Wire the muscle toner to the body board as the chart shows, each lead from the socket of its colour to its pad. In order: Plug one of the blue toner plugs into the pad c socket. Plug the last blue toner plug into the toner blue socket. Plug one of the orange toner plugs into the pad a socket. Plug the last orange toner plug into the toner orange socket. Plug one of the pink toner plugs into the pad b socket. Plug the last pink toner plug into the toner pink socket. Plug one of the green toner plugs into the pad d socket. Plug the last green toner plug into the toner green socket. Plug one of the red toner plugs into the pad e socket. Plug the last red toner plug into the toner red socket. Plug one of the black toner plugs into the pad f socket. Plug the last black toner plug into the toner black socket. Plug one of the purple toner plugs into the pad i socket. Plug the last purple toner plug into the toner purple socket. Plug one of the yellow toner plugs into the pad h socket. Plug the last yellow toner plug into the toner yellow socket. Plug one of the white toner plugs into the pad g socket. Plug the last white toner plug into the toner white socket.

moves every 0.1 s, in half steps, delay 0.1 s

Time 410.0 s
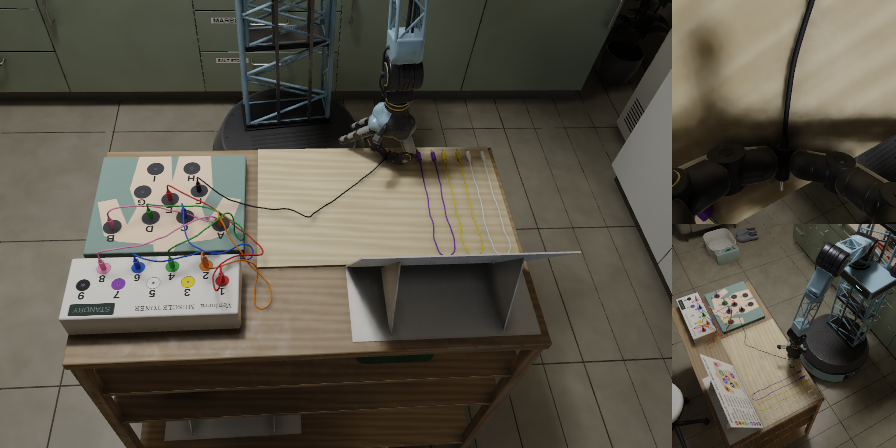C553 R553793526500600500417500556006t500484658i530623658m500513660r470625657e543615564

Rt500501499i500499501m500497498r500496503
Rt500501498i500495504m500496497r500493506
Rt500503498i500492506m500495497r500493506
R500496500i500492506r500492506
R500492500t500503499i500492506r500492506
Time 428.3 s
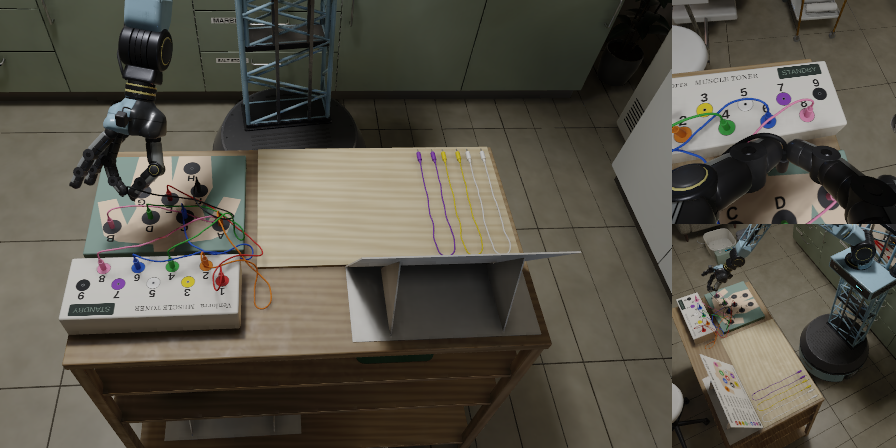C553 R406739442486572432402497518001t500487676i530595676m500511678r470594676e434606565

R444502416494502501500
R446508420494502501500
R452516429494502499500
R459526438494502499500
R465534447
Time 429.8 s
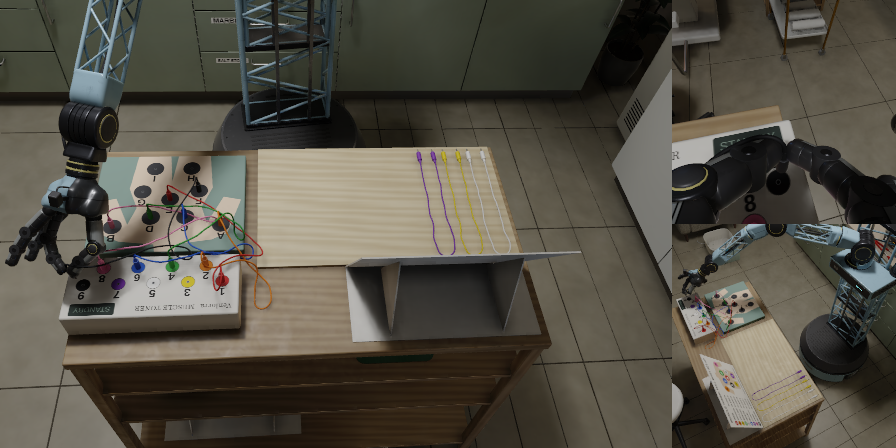C553 R383756410484568429402499521001t500487676i530595676m500511678r470594676e421647553

R500506502
R503514504
R503524506498502502500
R503530506
R505526503498500500500
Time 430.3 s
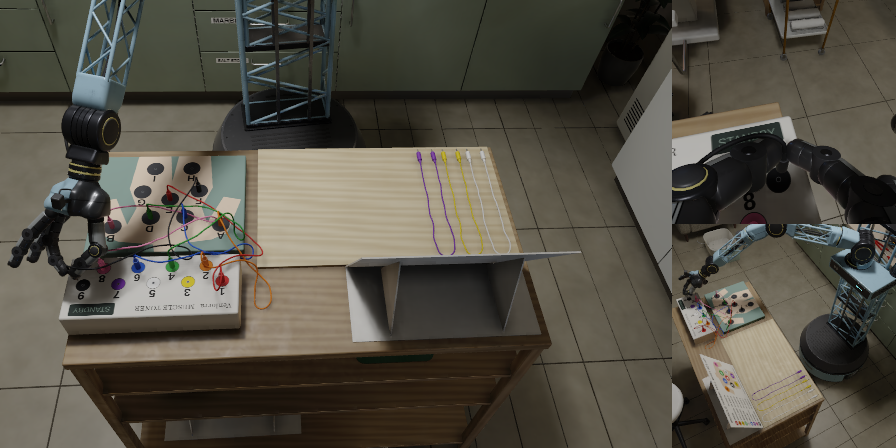C553 R384760411483567428402498522001t500487676i530595676m500511678r470594676e422649552

R503520504498500500500
R501516504
R502516502
R500514502
R500510502
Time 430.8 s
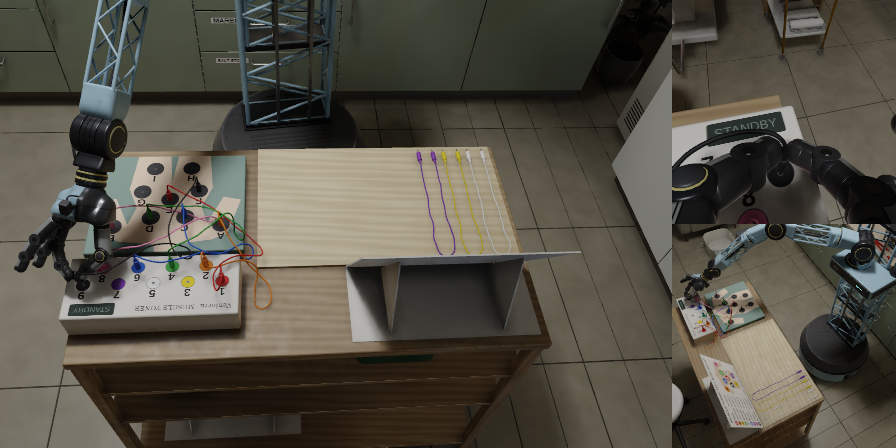C553 R384765411482567428402498522001t500487676i530595676m500511678r470594676e422652552

hold
hold
hold
R501504504
R503504504
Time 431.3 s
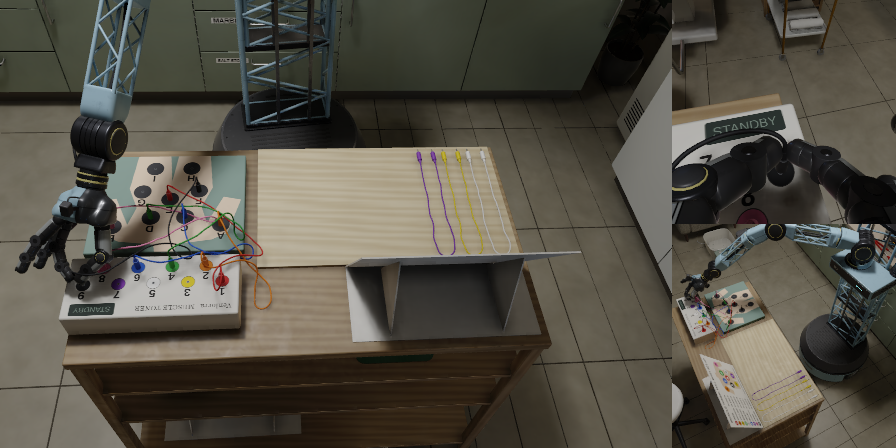C553 R384766411482567427402498522001t500487676i530595676m500511678r470594676e422652552

R503504506502502502500
R503506508
R505508505500502502500
R501514504
R500520502
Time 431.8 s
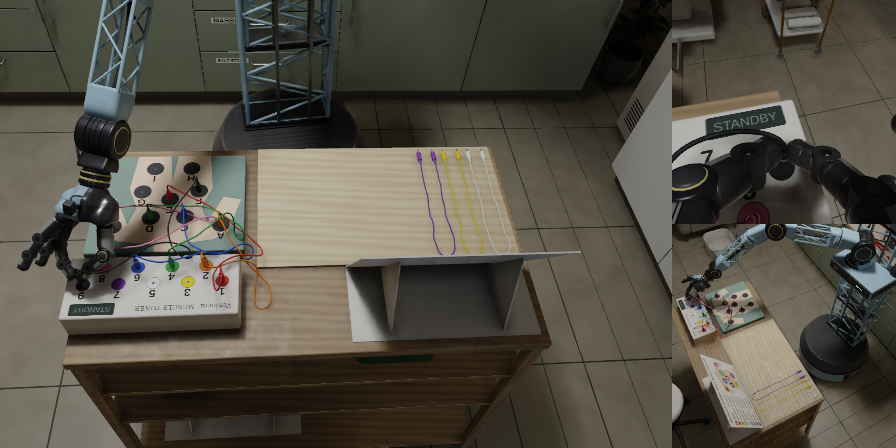C553 R385766413481566428403497523001t500487676i530595676m500511678r470594676e425651551

R500522502
R501524504
R502530502
R500530502
R500526502
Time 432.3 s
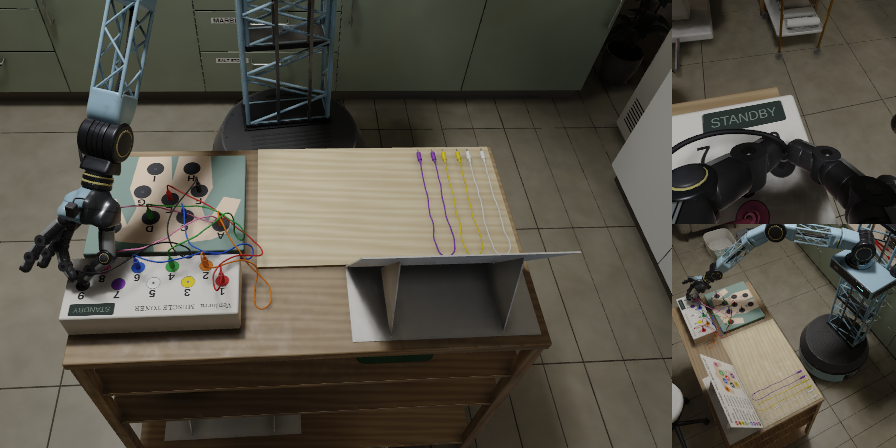C553 R385768413480566428403496523001t500487675i530595676m500511678r470594676e425652550

hold
hold
R500512502
R500502502r500501500
R500500502t500503498i500507496m500492496r500508496
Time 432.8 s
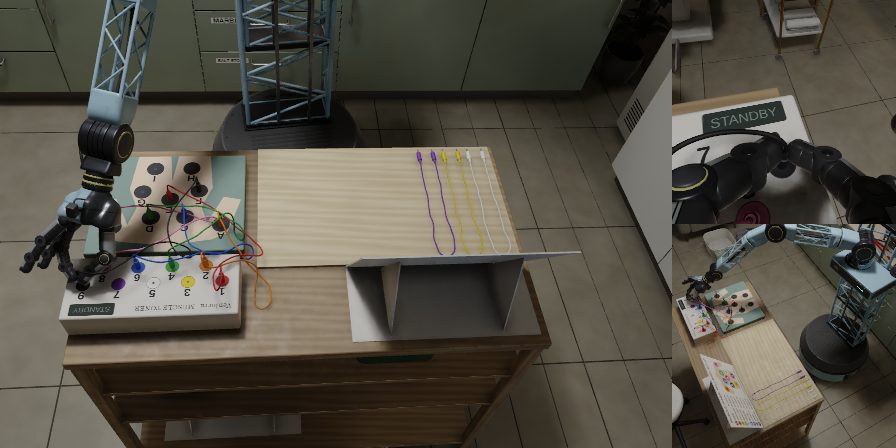C553 R385768413480566428403496523001t500487675i530595676m500512678r470594676e425652551

R500500502502500500500t500496500i500520488m500502499r500520489
Rt500491500i500520488m500508500r500522487
Rt500491500i500516490m500509500r500519487
Rt500492501i500514489m500508501r500513490
Rt500496500m500504500r500508493
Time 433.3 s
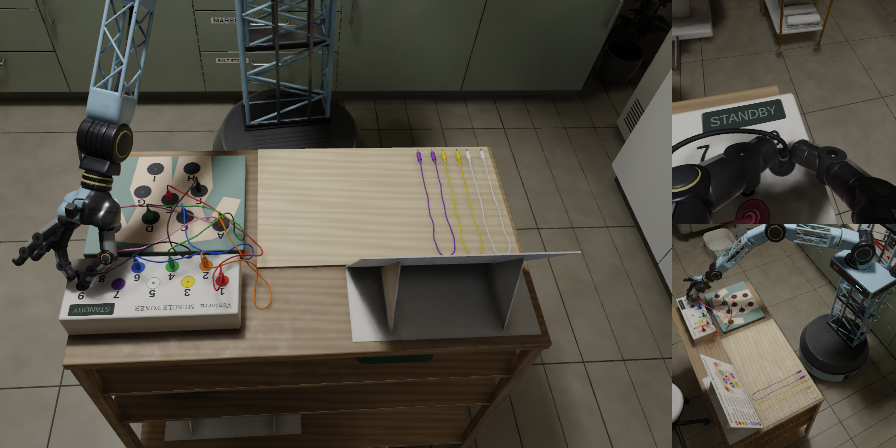C553 R385768413480567428403496523016t500479676i530616664m500519678r470618663e425652551

Ri500507494m500501500
hold
R500500500r500503497
hold
hold
R501496504t500503500m500497500r500503497
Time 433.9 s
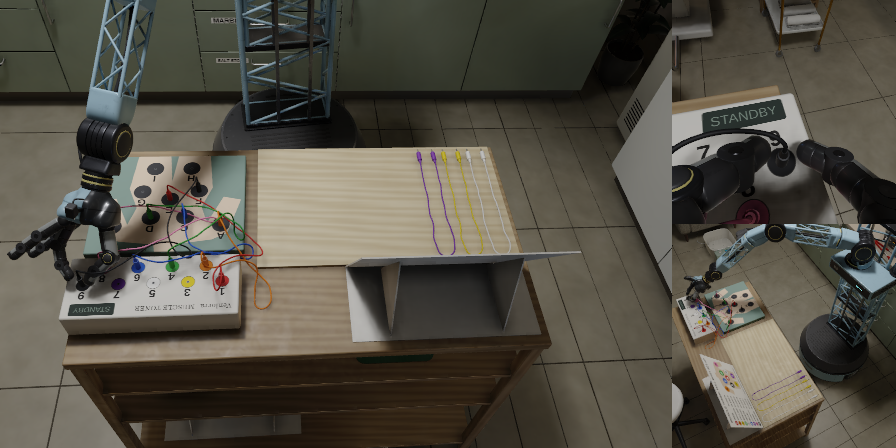C553 R385768413481567428403496523020t500477676i530625657m500521678r470622660e425652551

R504490510t500501500m500498500
R507480517t500504499i500497503m500494498r500501499
R511472520t500502500i500500501m500498500r500504496
R521462527t500501500m500499500r500504496
R531456531t500503499i500499501m500496499r500503498e529428505
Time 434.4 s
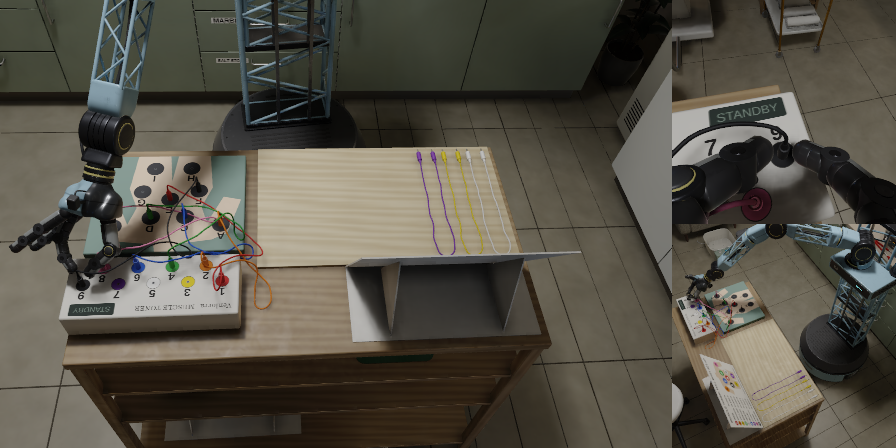C553 R386765416480567428403496523014t500479675i530624658m500517677r470620661e426645552

R544454533500500500500t500501501i500501499m500500501r500504496e543424503
R557460537498500500500t500501500i500501499m500498500e551426502
R570472541t500499501m500501501r500503497e561430500
R578482542t500501500
R586494545498500500500i500502498
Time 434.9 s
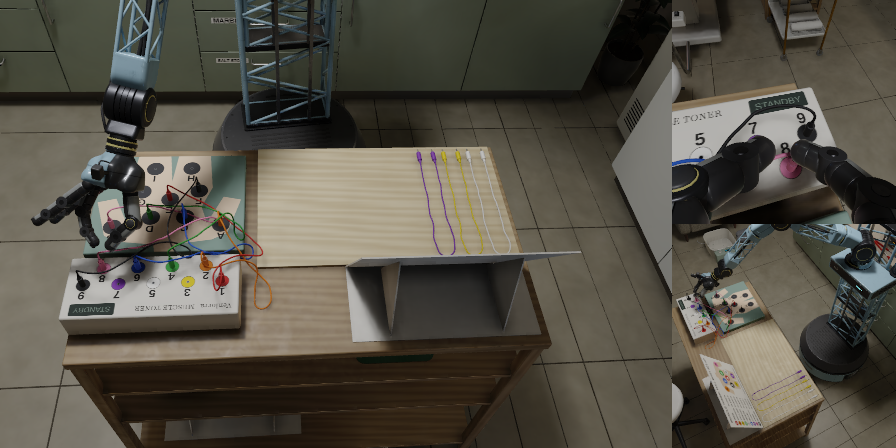C553 R402754427480566427403497523011t500481676i530623659m500516678r470624657e441622552

R591502548t500501500m500501500
R593506550
R595508547498502502500
R595508547e590474493
R595508547i500503497e585478496
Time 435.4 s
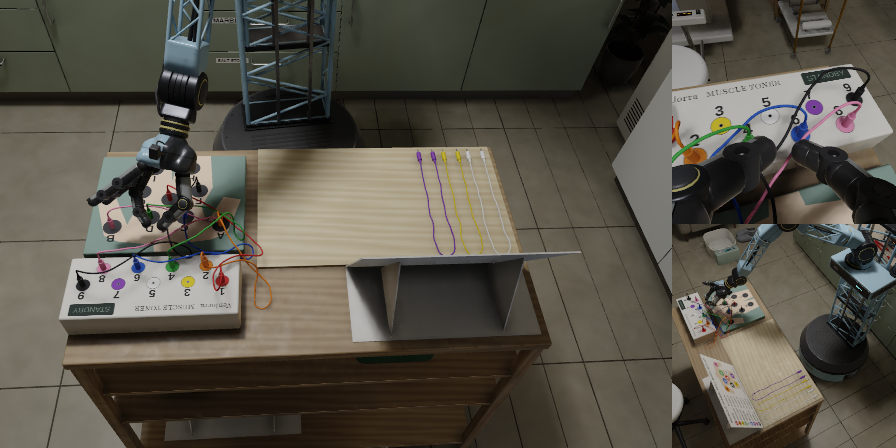C553 R424754439480564426403497524012t500481676i530623659m500517678r470625657e458613551

R593506548500500500500e579480499
R593508550e577482502
R595508549e578484504
R595508547e576486506
R593508548e574488508
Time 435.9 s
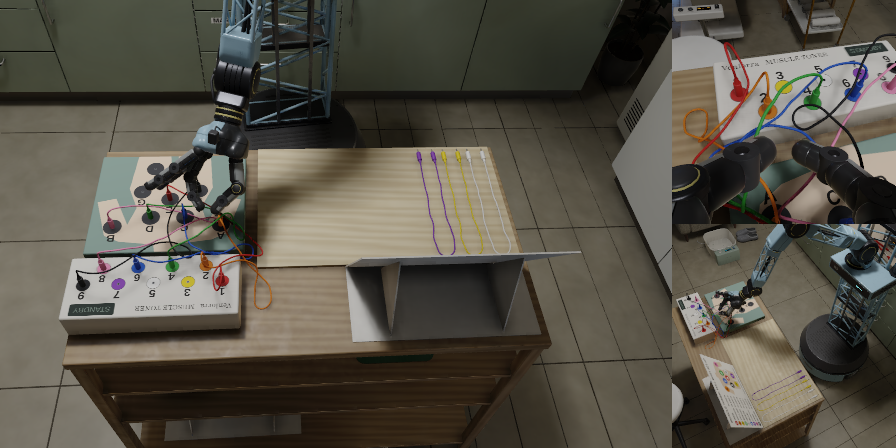C553 R453756454480564426403497524012t500481676i530622659m500517678r470625657e483607551

R593508550502498502500e573488510
R593506550504498501500e571486515
R593506548506498499500e572486517
R593506548508498499500
R593506548510496500500
